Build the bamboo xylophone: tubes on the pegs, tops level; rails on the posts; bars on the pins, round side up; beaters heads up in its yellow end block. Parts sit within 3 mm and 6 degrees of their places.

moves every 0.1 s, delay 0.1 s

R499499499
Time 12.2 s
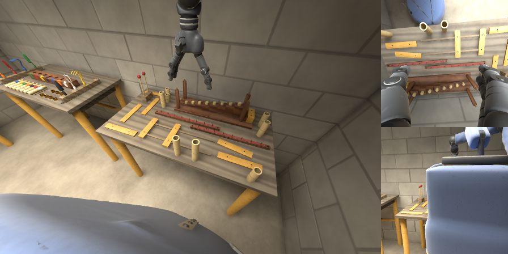C546 R497560379500600500413500549152t500408677i515590678m485590678e577456304 E530546

B500502500
B500507501
B500515501
B500523502
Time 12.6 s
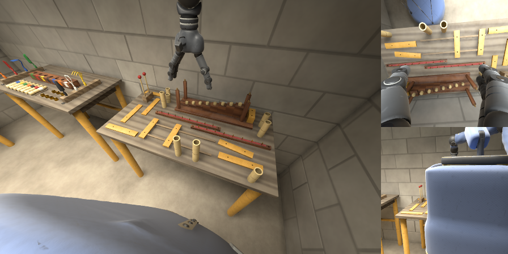C546 R496560379499600500413500549152t500408677i515590678m485590678e576456304 E530546

B500531502
B500537503
B501543503
B501550504
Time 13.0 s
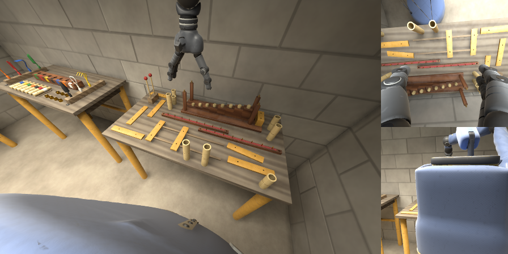C546 R496560379500600500413500549152t500408677i515590678m485590678e577456304 E530546

B500555505
B500560505
B500565505
B500568505
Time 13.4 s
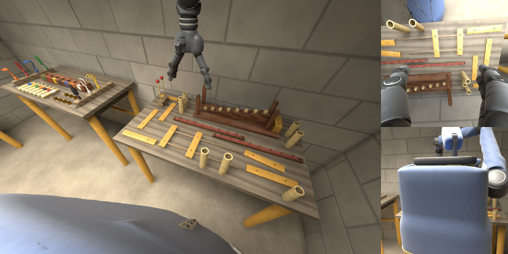C546 R496560379500600500413500549152t500408677i515590678m485590678e577456304 E530546

B500570506
B500572506
B501572506
B501573506
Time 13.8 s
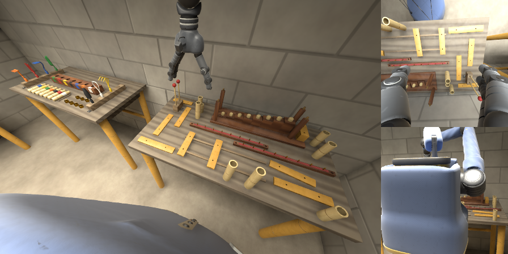C546 R496560379500600500413500549152t500408677i515590678m485590678e577456304 E530546

B500571506
B500570505
B500567505
B500565505
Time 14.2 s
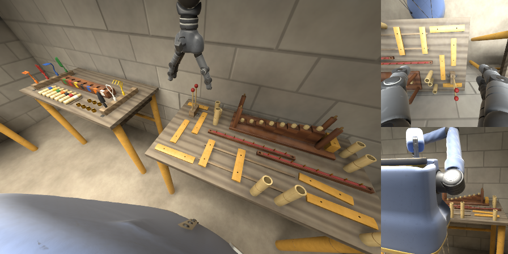C546 R496560379500600500413500549152t500408677i515590678m485590678e577456304 E530546

B500560505
B501556505
B501550504
B500544503
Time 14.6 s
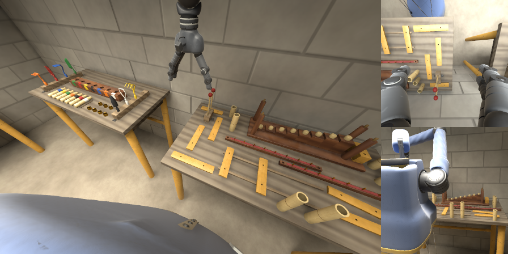C546 R497561379500600499413500549152t500408677i515590678m485590678e578456303 E530546

B500538503
B500531503
B500524502
B500516501
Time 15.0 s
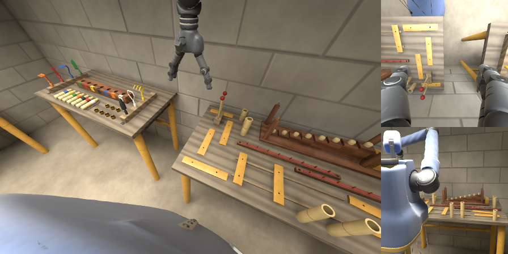C546 R497561379500600499413500549152t500408677i515590678m485590678e578456303 E530546

B500508501
hold
hold
hold
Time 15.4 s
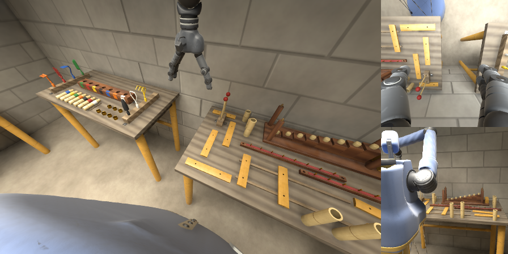C546 R497560379500600500413500549152t500408677i515590678m485590678e577456304 E530546

hold
hold
hold
hold
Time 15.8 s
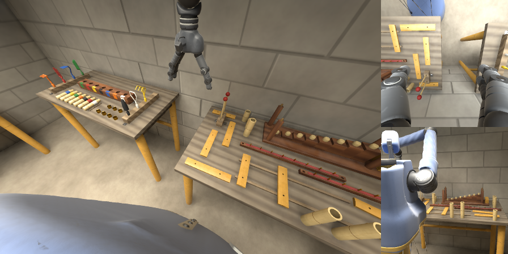C546 R496560379500600500413500549152t500408677i515590678m485590678e577456304 E530546

hold
Re501500503
Re502498505
R499500499
Re502497505
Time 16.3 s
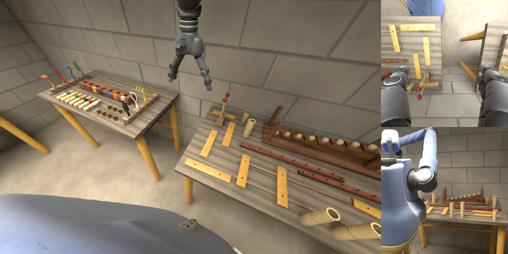C546 R496563379500600500413500549152t500408677i515590678m485590678e578457305 E530546

Re502496505
Re502495506
Re503496507
Re503495507
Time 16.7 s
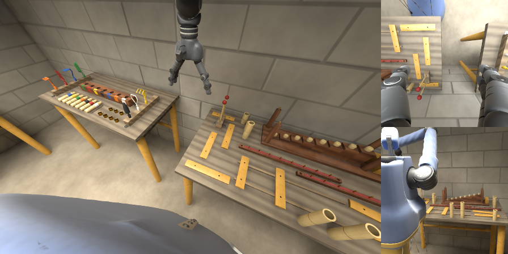C546 R496568379500600500413500549152t500408677i515590678m485590678e579459307 E530546

Re503494508
R499500499e503494508
Re503493508
Re503493509
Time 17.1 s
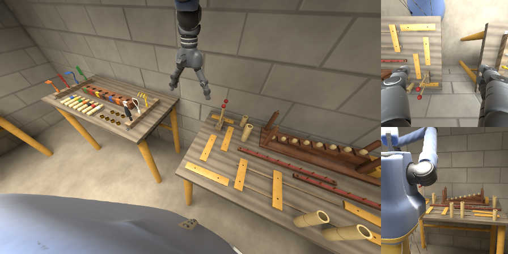C546 R496575379500600499413500549152t500408677i515590678m485590678e580463309 E530546

Re503492509
Re503492509
Re503493509
Re502493509
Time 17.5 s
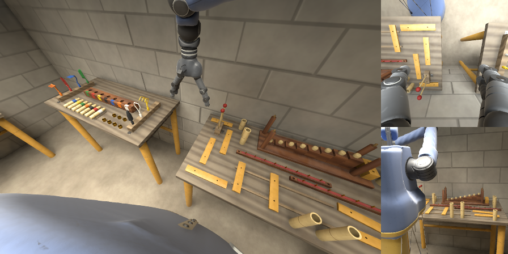C546 R496584379500600499413500549152t500408677i515590678m485590678e581468313 E530546

Re502493509
R499499500e502493509
Re502492509
Re502492509
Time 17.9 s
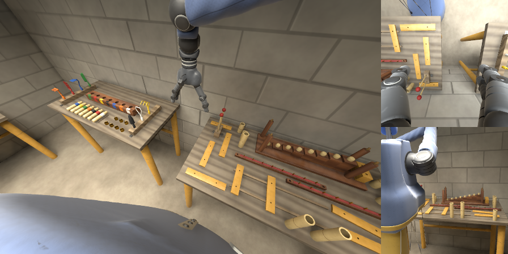C546 R496593379500600499413500549152t500408677i515590678m485590678e581473316 E530546

Re502492509
Re501492508
Re501493508
Re501494508
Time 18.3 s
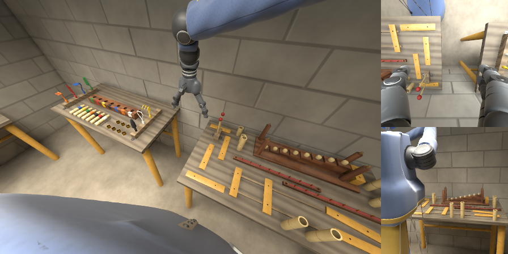C546 R496602379500600499413500549152t500408677i515590678m485590678e581478319 E530546

Re501493508
Re501493508
Re500493508
Re500493508
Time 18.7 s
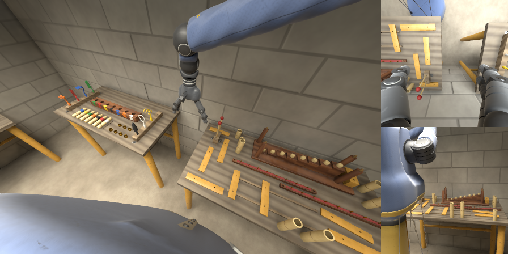C546 R496612378500600499413500549152t500408677i515590678m485590678e581484322 E530546

Re500493507
Re500494507
Re500494507
Re500493507
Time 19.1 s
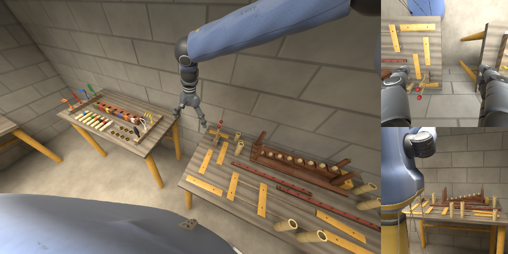C546 R496621379500600499413500549152t500408677i515590678m485590678e581489325 E530546

Re500493507
Re500494506
R499498499e500495505
Re500497505
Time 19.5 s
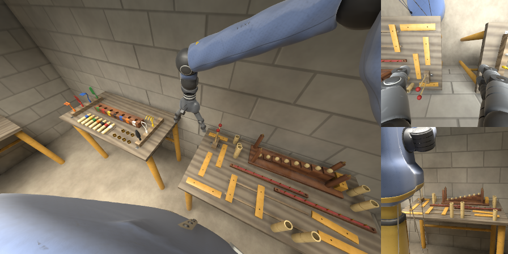C546 R496629378500600499413500549152t500408677i515590678m485590678e581494327 E530546

Re500497504
Re500498503
Re500498503
hold
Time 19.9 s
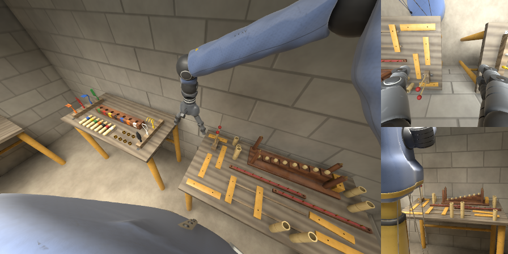C546 R496634378500600499413500549152t500408677i515590678m485590678e580497329 E530546

Re500499502
hold
hold
hold
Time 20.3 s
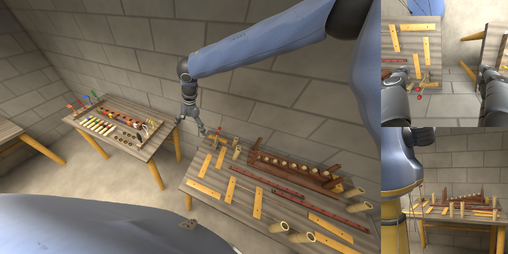C546 R496635378500600499413500549152t500408677i515590678m485590678e580498329 E530546

hold
E499500
E484504
E456512
E422521
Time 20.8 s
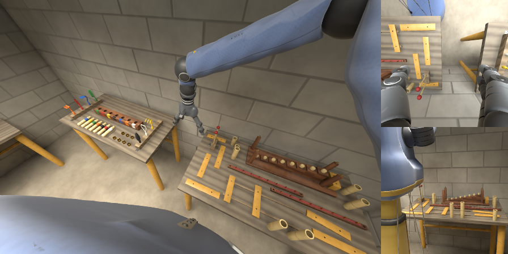C547 R487635378500600500410500544152t500408677i515590678m485590678e574498334 E526547

E393528
E376533
E376533
E394528
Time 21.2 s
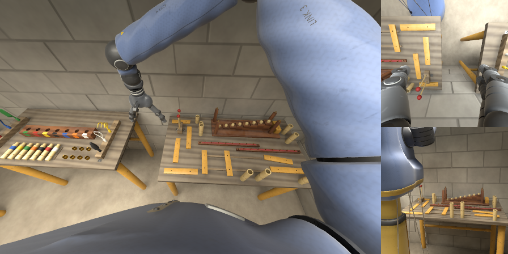C554 R418632358500600499400500497152t500408677i515590678m485590678e516495360 E498555

E428519
hold
hold
hold
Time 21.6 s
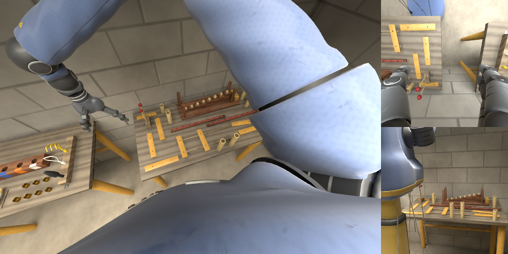C558 R389631337500600499404500473152t500408677i515590678m485590678e484494362 E484558

hold
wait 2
R501498499t500501500i500499500m500499500
R508499499t500509500i500491500m500491500
R516499500t500512500i500488500m500488500
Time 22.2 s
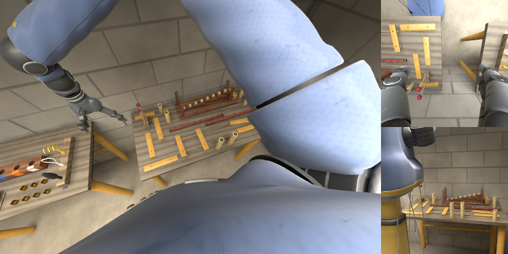C558 R390631336500600499404500472152t500411677i515587679m485587679e484493362 E484558

R527500501t500511500i500489500m500489500
R537501501t500509499i500490499m500490499e526497514
R546504501t500507500i500489500m500489500e533497517
R551505501500501500500t500506500i500489500m500489500e537499518
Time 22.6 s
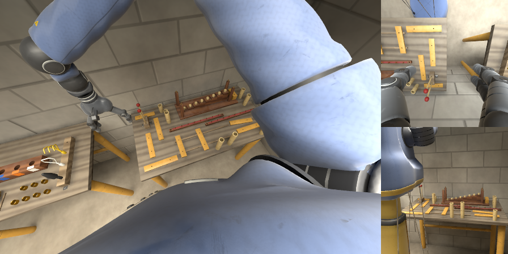C558 R405632337500600500404500472125t500425677i515572678m485572678e495492368 E484558

R554508501500502499500t500506500i500489500m500489500e539502518
R554510502500504499500t500507500i500489500m500489500e540504517
R553512501500504499500t500507500i500489500m500489500e541506517
R552512501500504499500t500508500i500489500m500489500e539506515
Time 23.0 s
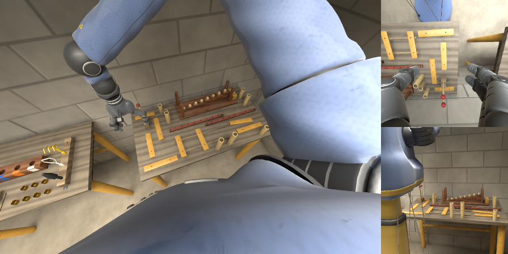C558 R428637338499600500403499477104t500432677i515559678m485559678e513493375 E484558

R553513501500505499500t500508500i500488500m500488500e541506514
R552512501500505499500t500509500i500488500m500488500e542507513
R552512502500505499500t500509500i500488500m500488500e544508512
R552512502500505499500t500509500i500495500m500495500e545509511
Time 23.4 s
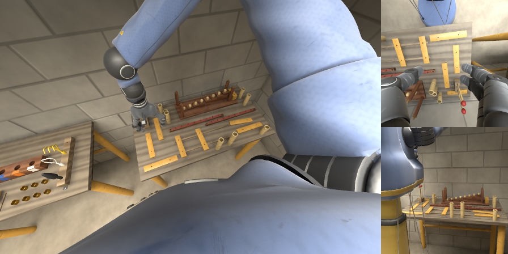C558 R451642339500600500401500484080t500442677i515545678m485545678e531496380 E484558

R553513502500505499500t500509500i500495500m500495500e547509510
R553513503500505500500t500511500i500496500m500496500e549509507
R553512503500505499500t500511500e551509506
R553511503500505499500t500506499i500493499m500493499e552511504
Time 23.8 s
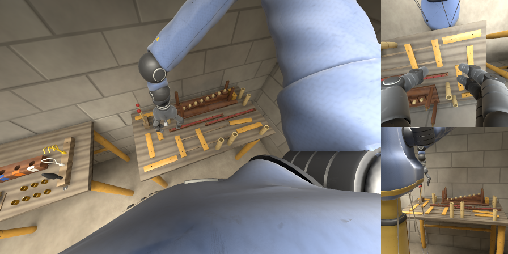C558 R474648341499600500400499492063t500455677i515540678m485540678e551499383 E484558

R552511503500505499500i500499500m500499500e554511502
R553512504500506499500t500502500e556512499
R553512504500506499500e558512496
R552512504501505499500e560512494
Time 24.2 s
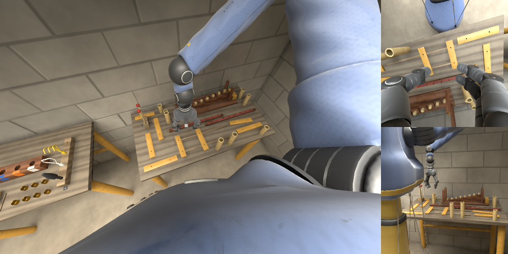C558 R496654343499600499400499500058t500458677i515539678m485539678e574504383 E484558

R553512503501505499500t500501500e561513490
R552511503500505499500e564513486
R553511503500505499500e566514482
R553512504500505499500e569514477
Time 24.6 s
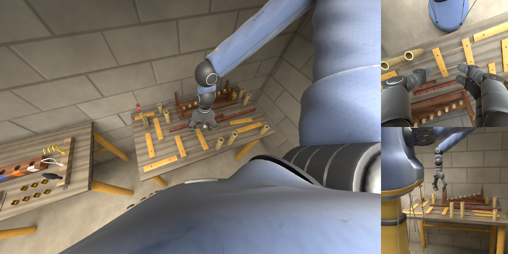C558 R520659345500600500400500507057t500459677i515539678m485539678e601510377 E484558

R553512504501505499500e567514473
R553511503501505499500e567515468
R552509503500504499500e567514463
R552509503500503499500e565515458
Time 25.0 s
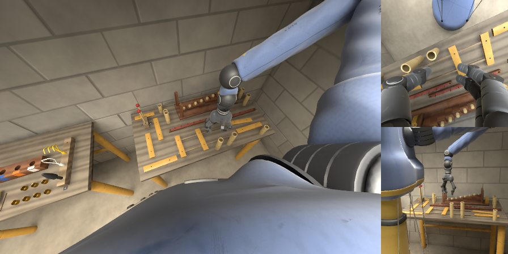C558 R542665347500600499401500514057t500459677i515539678m485539678e629516364 E484558

R549507503501503499500e562515455
R546505503
R542503502500501499500
R538502501e549523451
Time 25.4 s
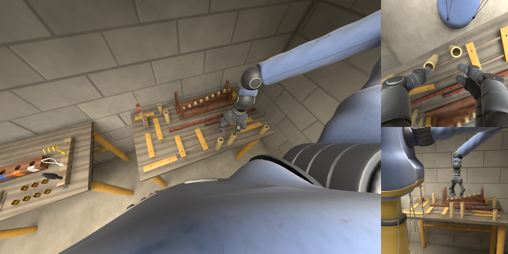C558 R562668349499600500401499517057t500459677i515539678m485539678e653523344 E484558

R530502501e539526458
R521503501e528525468
R510504501e517519481
R502505500e509513491
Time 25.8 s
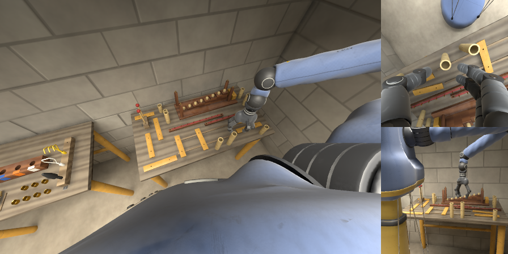C558 R572669350499600500401500517057t500459677i515539678m485539678e665532331 E484558

R499505499e504511496
R499503499e503509496
Re505508493
R499498499
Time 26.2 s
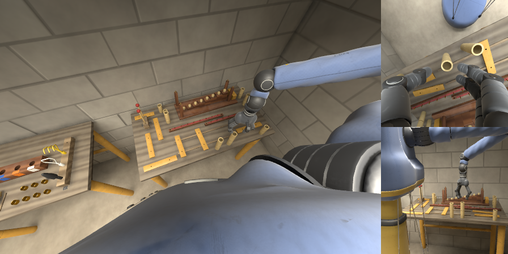C558 R573670350500600500401500517057t500459677i515539678m485539678e666535330 E484558

hold
hold
hold
hold
